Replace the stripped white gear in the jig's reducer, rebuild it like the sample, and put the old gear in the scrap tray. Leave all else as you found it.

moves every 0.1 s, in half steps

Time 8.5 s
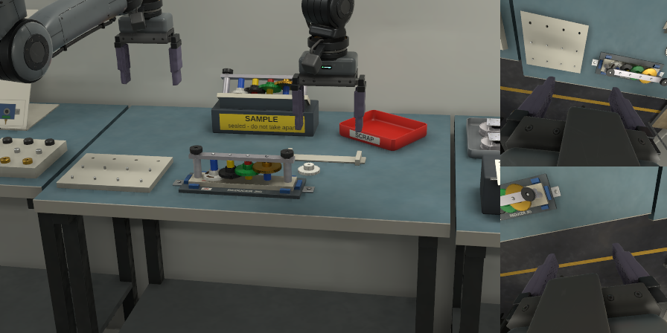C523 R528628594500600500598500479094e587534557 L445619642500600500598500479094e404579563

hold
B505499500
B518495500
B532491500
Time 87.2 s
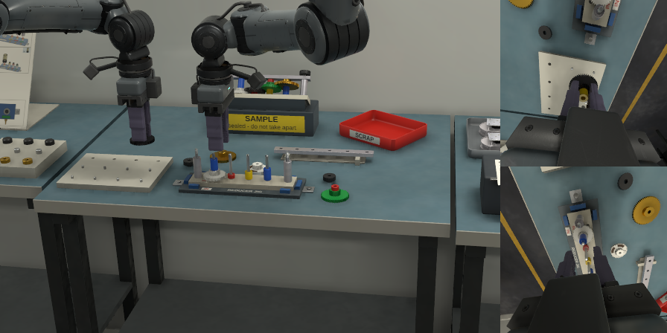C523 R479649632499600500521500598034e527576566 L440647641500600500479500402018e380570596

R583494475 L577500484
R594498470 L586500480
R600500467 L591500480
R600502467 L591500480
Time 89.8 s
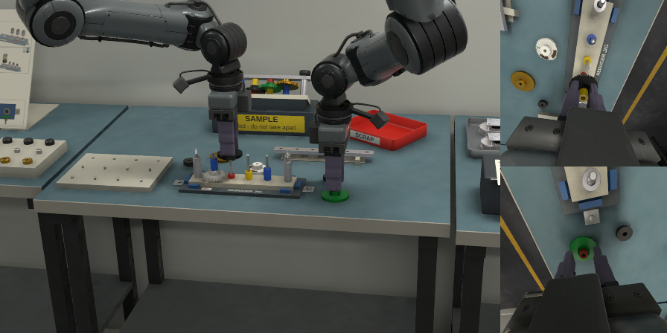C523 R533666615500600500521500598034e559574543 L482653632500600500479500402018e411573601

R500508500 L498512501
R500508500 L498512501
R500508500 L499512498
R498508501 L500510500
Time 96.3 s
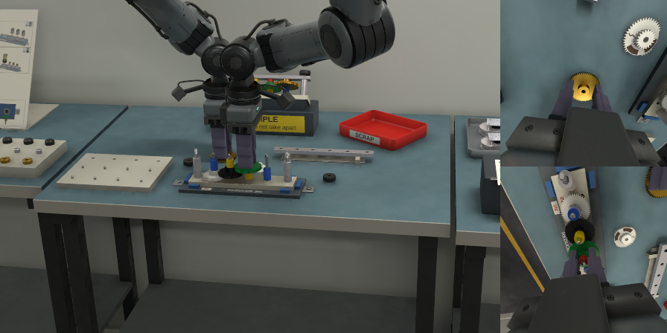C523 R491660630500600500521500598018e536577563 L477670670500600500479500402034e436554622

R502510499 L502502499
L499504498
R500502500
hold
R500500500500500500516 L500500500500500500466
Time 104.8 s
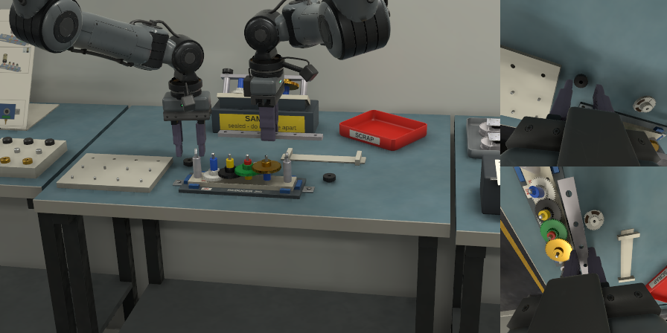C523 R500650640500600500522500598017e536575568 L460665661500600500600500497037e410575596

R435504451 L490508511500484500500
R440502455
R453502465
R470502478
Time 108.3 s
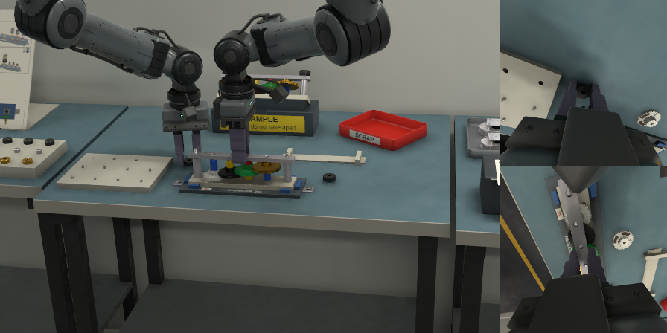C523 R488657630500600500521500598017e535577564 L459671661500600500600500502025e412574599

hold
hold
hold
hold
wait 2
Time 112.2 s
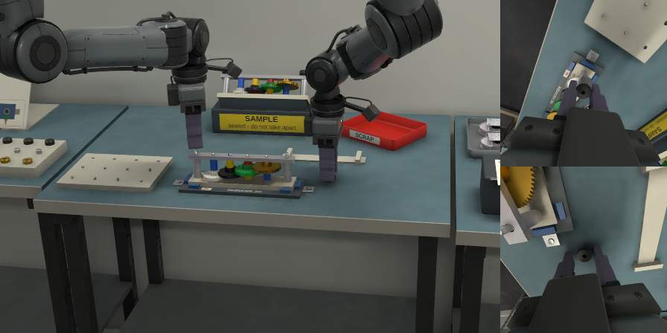C523 R531669634500600500521500598036e554573562 L465650635500600500488500599025e409580566

R500512500
R500504500
hold
R500500500500500500478
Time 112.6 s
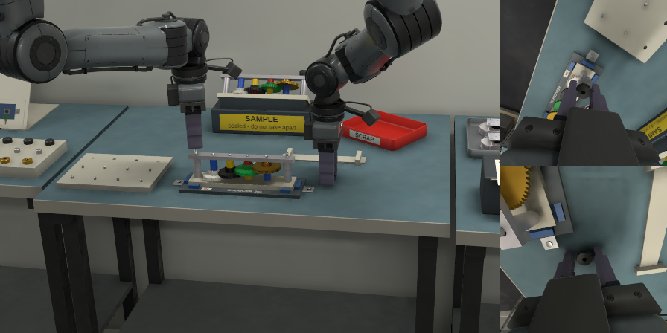C523 R531671634500600500521500598036e554573563 L465650635500600500488500599025e409580566

hold
hold
hold
hold
hold
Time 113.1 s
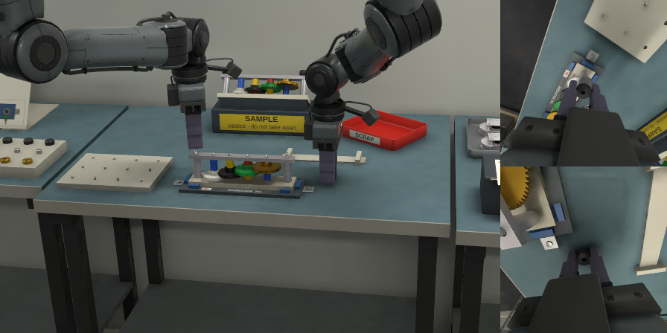C523 R531671634500600500521500598023e554573563 L465650635500600500488500599025e409580566

hold
hold
R500488500
R499474498500496500500
R491458496500482500500
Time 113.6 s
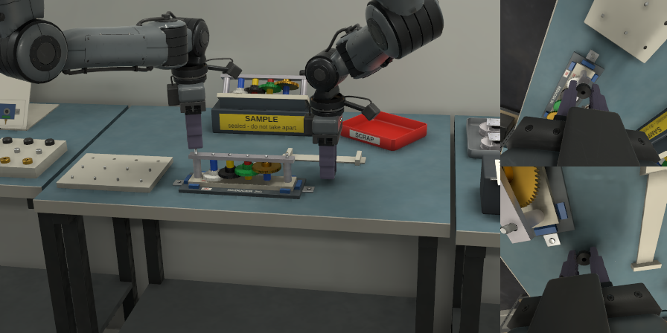C523 R531667633500600500518500598023e554573562 L465650635500600500488500599025e409580566

R476442491500462500500
R456434485500434500500
R442436477498414501500e495500508
R438446475497404499500e492498517
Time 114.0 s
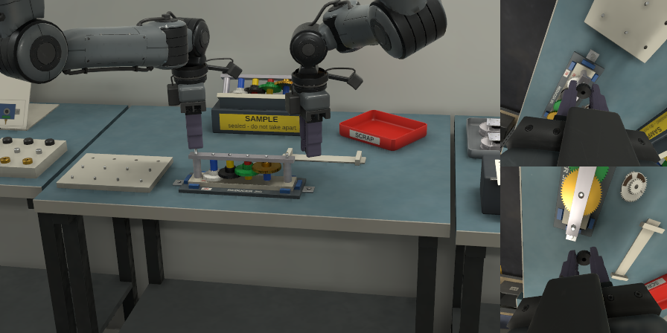C523 R521653630500600501466499594023e555573561 L465650635500600500488500599025e409580566

R439458476497404499500e493496523
R448476480500418500500
R460494485498440501500
R478504490498466501500
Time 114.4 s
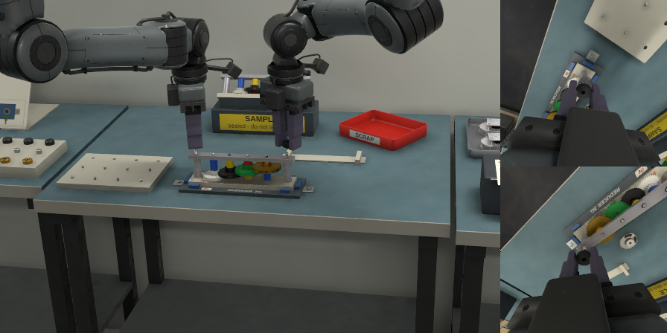C523 R511649626500600500422500562023e555572565 L465650635500600500488500599025e409580566

R492506498500488500500
R500504500500498500500
R500502500
hold
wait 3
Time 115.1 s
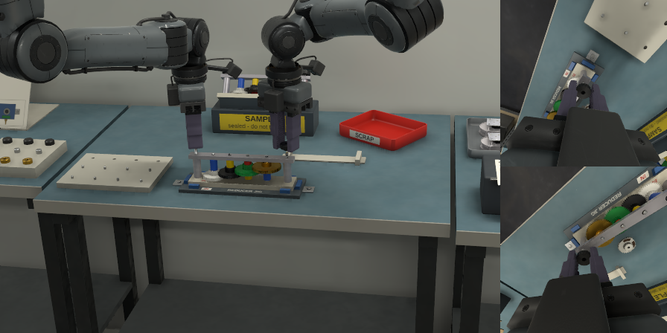C523 R510650626500600500420500560023e555572566 L465650635500600500488500599025e410580566

R499504498 L500504500
R497508499 L500508500
R499510498 L500510500
R500510500 L500510500
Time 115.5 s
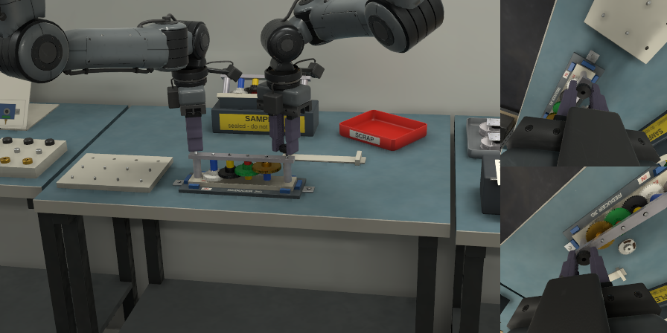C523 R510651625500600500420500560023e555572566 L465651635500600500488500599025e410580566

R500512500 L500510500
R500500500 L500498500
hold
hold
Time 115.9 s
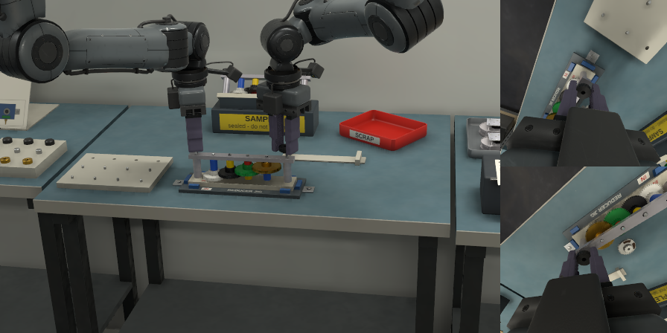C523 R510651625500600500420500560023e555572566 L465651635500600500488500599025e410580566

hold
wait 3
R502496499 L500504500
R502492499 L500510500
R500492500 L500508500
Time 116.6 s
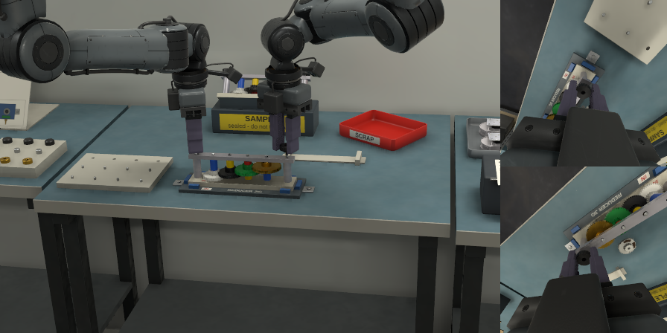C523 R510650625500600500420500560023e555572565 L465652635500600500488500599025e411580566

L500504500
hold
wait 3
R500502500
R500504500
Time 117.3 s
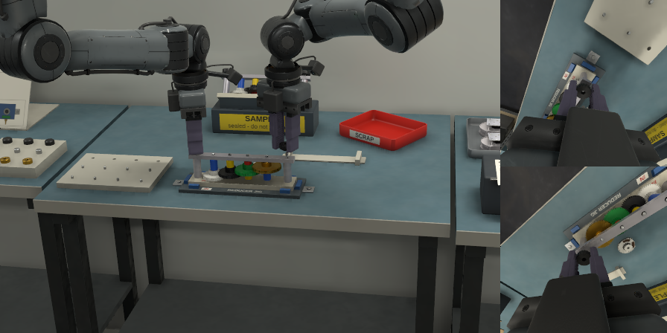C523 R510650625500600500420500560023e555572566 L465653635500600500488500599025e411580566

R502506499
R502508499
R500512500
R500512500
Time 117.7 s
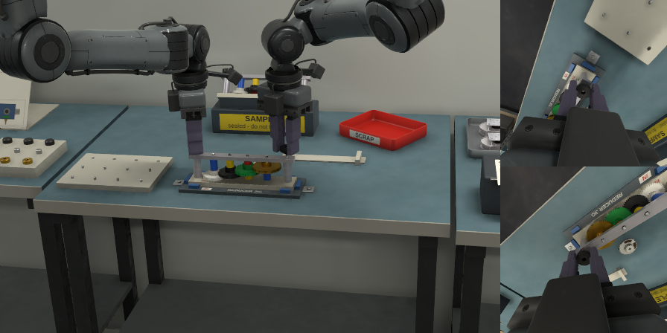C523 R510652625500600500420500560023e555572565 L465653635500600500488500599025e411580566

R499510498
hold
hold
R498502501500550500500 L500502500500548500500
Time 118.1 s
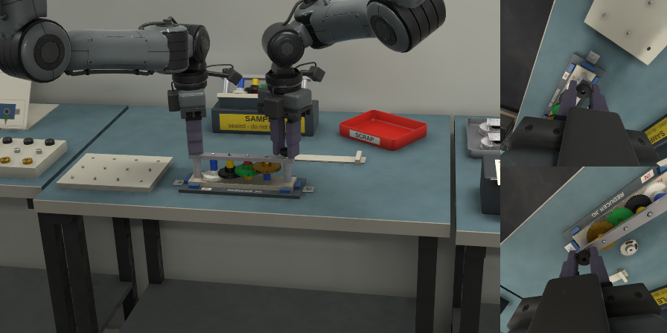C523 R510653625500600500420500560023e555572565 L465653635500600500488500599025e411580566

R498502501500598500500 L500502500500598500500
R497502499500616500500e453526449 L500502500500616500500
R497502499500618500500 L500502500500618500500
R499502498500618500500 L499502498500618500500
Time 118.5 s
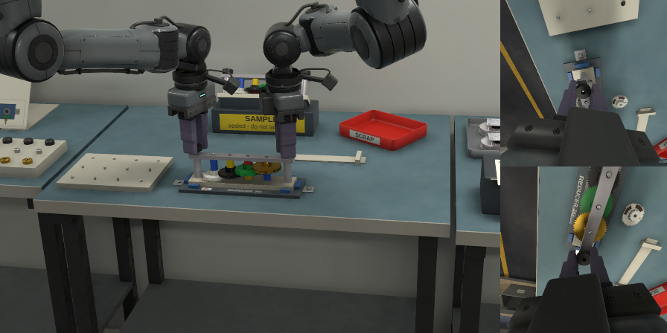C523 R510653626500600500488500599023e546576556 L465653636500600500563500578025e407580568

R499502498500618500500 L499502498500618500500
R499502498500618500500 L499502498500616500500
R499502498500618500500 L499502498500616500500
R498502497500618500500 L500502500500618500500e492498533
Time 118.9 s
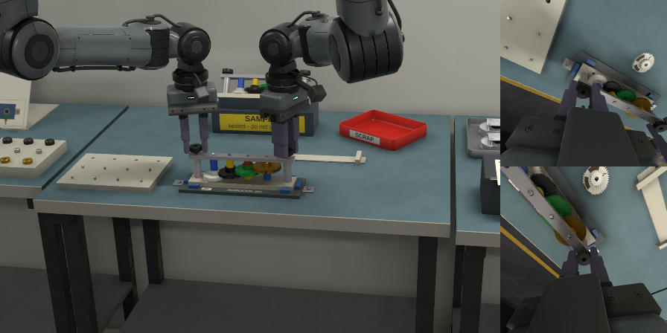C523 R510653626500600500569500572023e537579547 L465653635500600500600500499025e405580572

R498502497500618500500 L499502498500618500500
R498502497500618500500 L499502498500616500500
R497502495500620500500 L500502500500616500500
R497502495498618501500 L500502500498616501500e489490558
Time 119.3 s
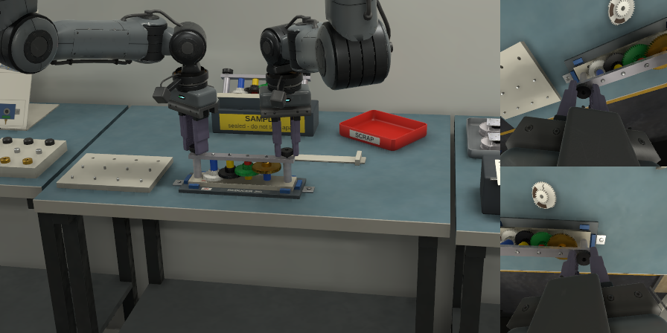C523 R510653626500600500600500491023e532580541 L465653635500600501562500421025e403579581

R497502495498618501500 L500502500498616501500
R495502496500618500500 L498502501500616500500
R494502494500618500500 L499502498500616500500
R495502496500618500500 L500502500500616500500
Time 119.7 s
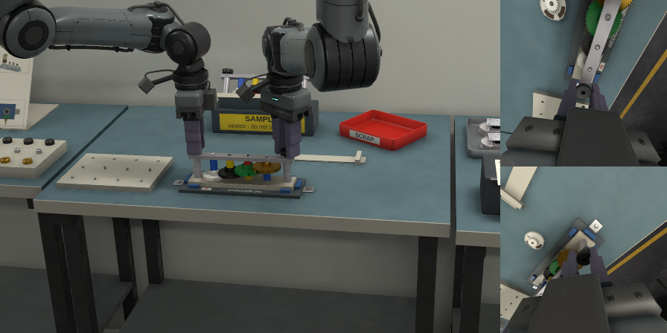C523 R511653626501600500556500417023e528580539 L465653635500600500478500403025e399575595

R495502496501618502500 L500502500500616500500
R493502497501618502500 L500502500500614500500
R493502497499618503500 L498502501500614500500
R493502497501618502500 L498502501500616500500
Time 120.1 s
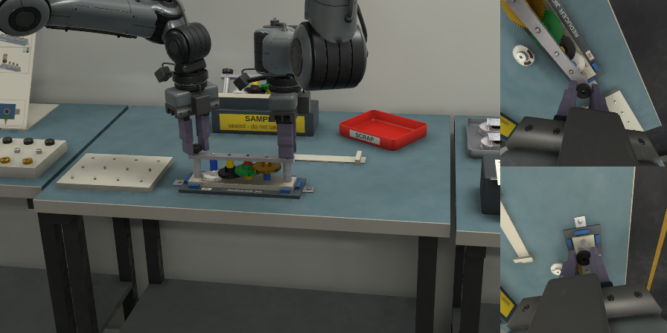C523 R511653625501600500470500404023e523580540 L465653635500600500410500455025e396568609

R495502499501618502500e466498514 L500502500500616500500
R495502499501618502500 L500502500500616500500
R496502500501618502500 L500502500500616500500
R496502500501618502500e450490519 L500502500500616500500
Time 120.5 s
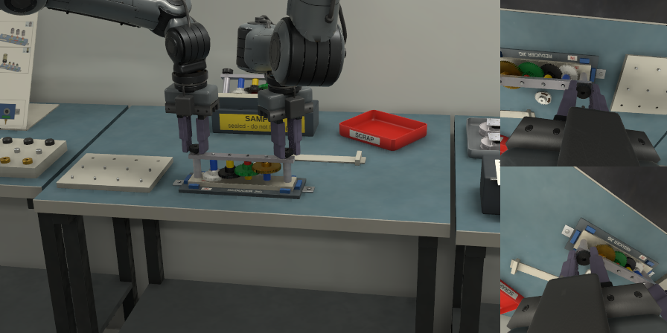C523 R510653625501600500407500463023e515579543 L465653635500600500409500542025e395562619

R496502500501610502500e470494509 L500502500500608500500
R496502500501570502500 L500502500500568500500
hold
hold
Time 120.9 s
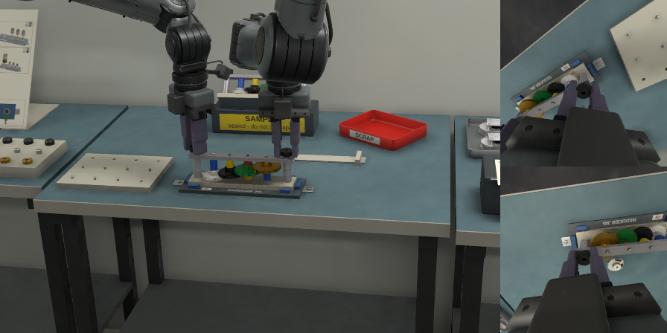C523 R510653625500600500401500515023e511578545 L465653635500600500442500582025e396558624

hold
R500500500500500500500
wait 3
R498500501500500500510 L500502500500498500510
R500500500500500500509 L500502500500498500507
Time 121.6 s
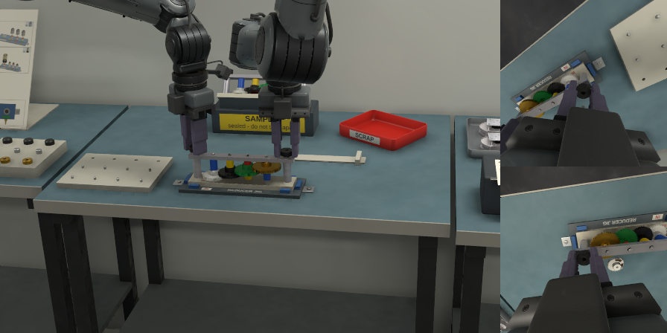C523 R510653625500600500401500515023e511578545 L465653635500600500442500582025e396557624

hold
hold
hold
hold
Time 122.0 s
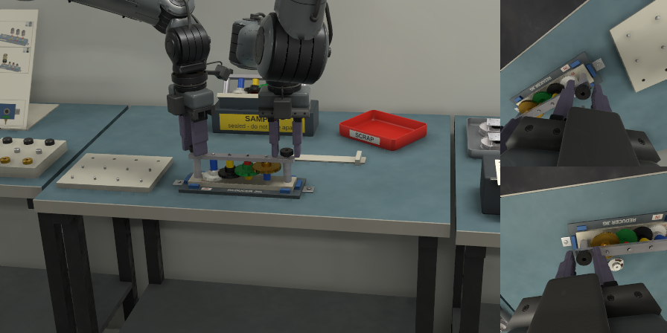C523 R510653625500600500401500515032e511578545 L465653635500600500442500582032e396558624

R498500501500482500500 L503498501500482500500
R498502501500438500500 L503500501500438500500
R500502500501402502500 L502500499500400500500
R501502497501390502500 L501500497500388500500
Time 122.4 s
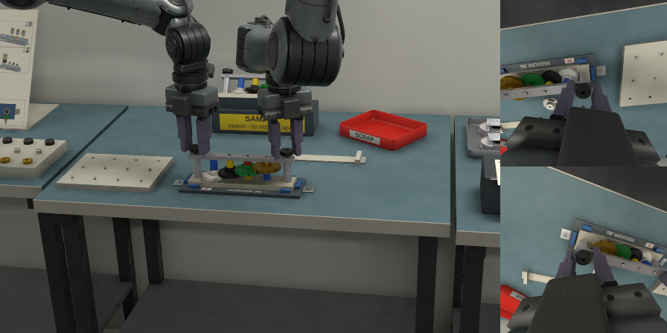C523 R510653625500600500407500463032e516579543 L465653635500600499409500541032e396561620

R499500498500388500500 L500500500500386500500
R498498501500386500500 L498500501501386502500
R501500502500386500500 L500500500501386502500e504532453
R500500500501388502500 L502502499500386500500
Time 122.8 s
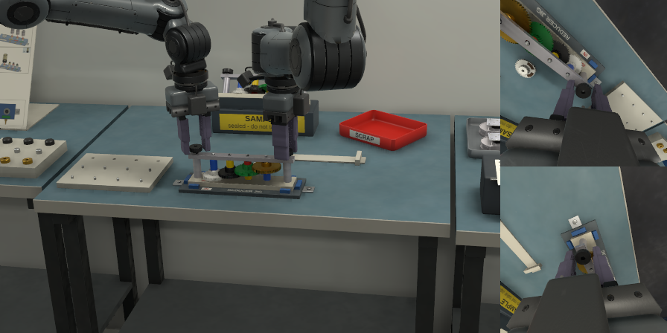C523 R510653625501600500469500405032e523580540 L465653635500600500410500456032e396567611

R499500498501388502500 L500502500500386500500
R500500500500386500500 L501500502500388500500
R503500501500388500500 L500500500501388502500
R500500500498388501500 L500500500501386502500e516528434
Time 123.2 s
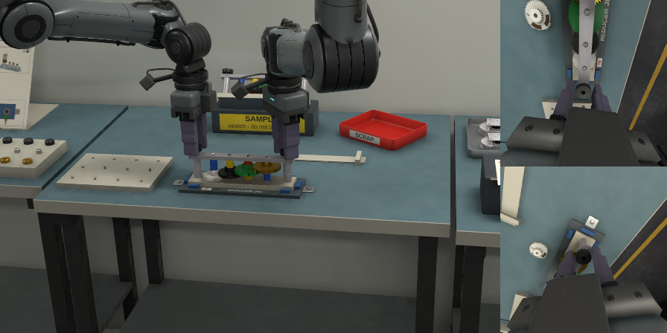C523 R510653625500600500552500415032e528580538 L465653636500600500475500403032e398573600

R499500498498386501500 L500500500500386500500
R500500500500388500500 L499500498500388500500
R499500503501388502500e521500515 L501500502503388501500
R499500503498386501500 L500500500501386502500
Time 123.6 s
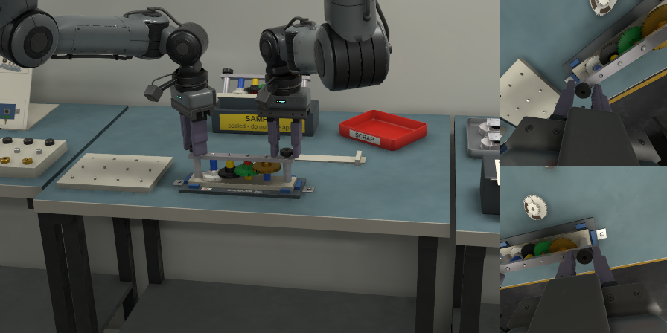C523 R510653625500600500599500486032e532580540 L465653635500600500559500419032e402578585

R500500500498388501500 L500500500500388500500
R499500498500388500500 L500500500502388499500
R499500498500388500500 L500500500503388501500
R501500502500386500500 L503500501500388500500
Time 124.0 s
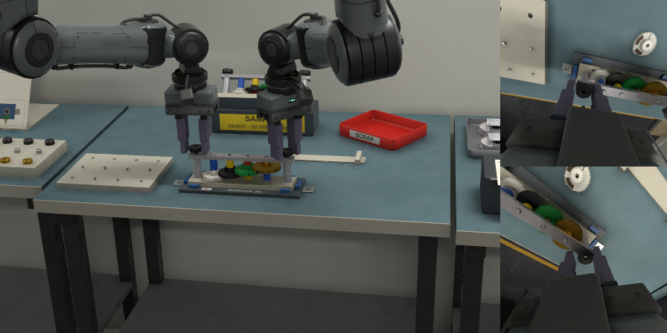C523 R510653625500600500575499566032e537579546 L465653635500600500600500492032e404580575

R501500502498386501500 L501500502500388500500
R500500500498388501500 L500500500501386502500
R497500499498388501500 L500498500501388502500
R500500500500388500500 L500500500502388499500
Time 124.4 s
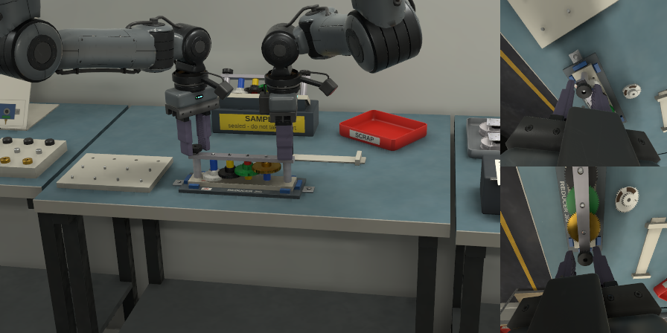C523 R510653625500600500508500600032e546577555 L465653635500600499577501563032e407580569

R501500502500388500500 L501500502502388499500
R502502499498388501500 L500500500501388502500
R500500500498388501500 L500500500501386502500
R500500500500388500500 L498500501500386500500e514500496
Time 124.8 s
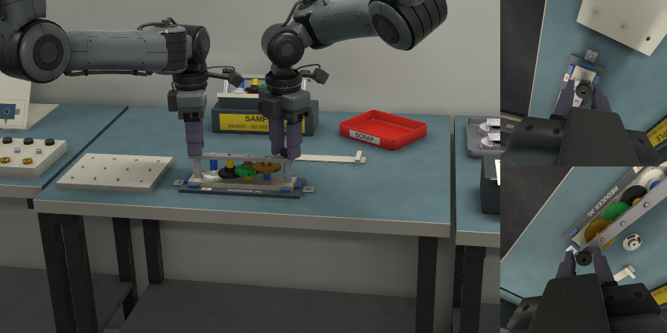C523 R510653625500600500422500563032e556571566 L465653635500600500491500600032e410580566

R500500500500386500500 L498500501500388500500
R498500501500386500500 L498500501500388500500
R501498502498388501500 L503500501500388500500
R500500500498388501500 L502500499501386502500
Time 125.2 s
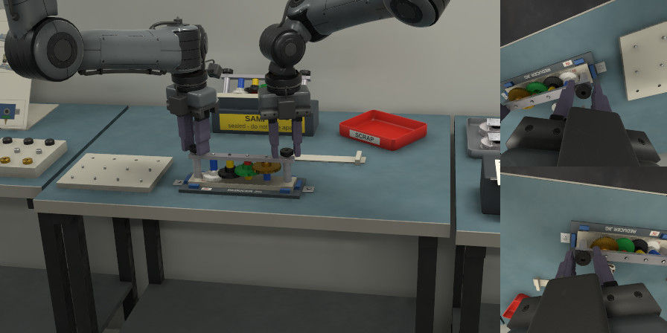C523 R510653625500600500402500482032e563565576 L465653635501600500418501557032e416580565

R500500500501404502482 L500500500499404503482
R499500498501448502500 L498500501498450501500e529494501
hold
L500500500501500502500
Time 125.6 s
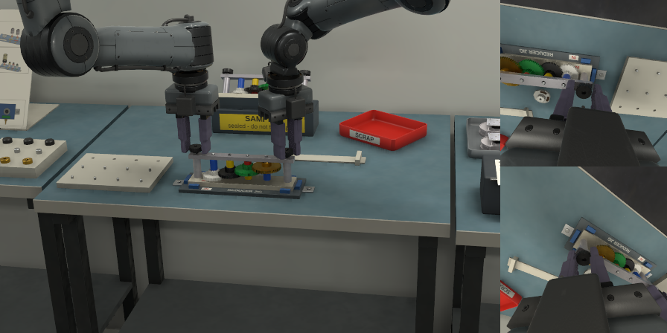C523 R510653625500600500414500450024e565561579 L465653635500600500404500527030e422578565

hold
hold
R496500500500518500500e492510491 L500500500500518500500
R496500500500562500500 L500500500500562500500
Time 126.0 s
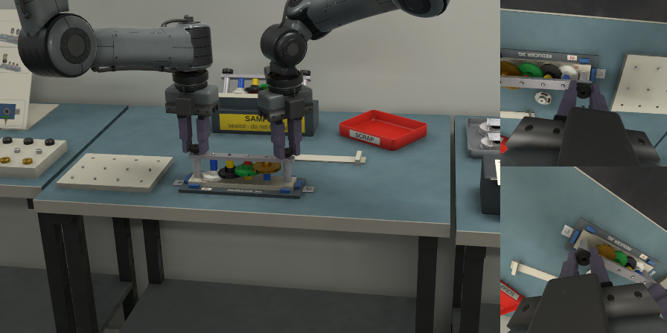C523 R510653625500600500408500460023e565562579 L465653635500600500408500538025e421579566

R496500500500600500500 L500500500500600500500
R496500500500614500500 L499500498500614500500
R496500500500616500500 L499500498500614500500
R497500499500618500500e468532456 L499500498500614500500
